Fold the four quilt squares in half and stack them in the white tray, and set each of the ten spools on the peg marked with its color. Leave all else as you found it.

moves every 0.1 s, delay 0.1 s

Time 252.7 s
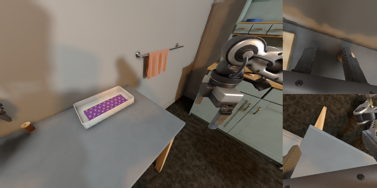C537 R557569308500600500491500400108e617536276 L356585312470589534575500567043e368536220

L518506520501515501500
L515510515501511501500e500500508
Re501497500 L510514509501507500500e500498506
L505513505
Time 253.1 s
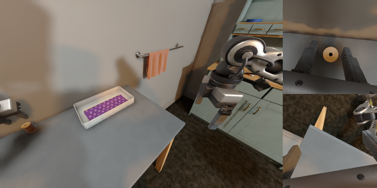C537 R556570308500600500491500400108e617537275 L361590317474589539583500555043e368537224

L501510502500501500500
L500506500
hold
hold
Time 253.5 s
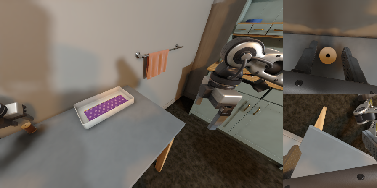C537 R557570308500600500491500400108e617537275 L362593318475589539584500554043e368538225

hold
L500501500
L500503500
L500505500
L500506499
L500506499
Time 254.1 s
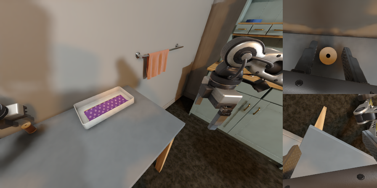C537 R557570308500600500491500400108e617537275 L362595318475589539584500554043e368538225

L500506500
L500505500
L501505500
L501505500501500500500
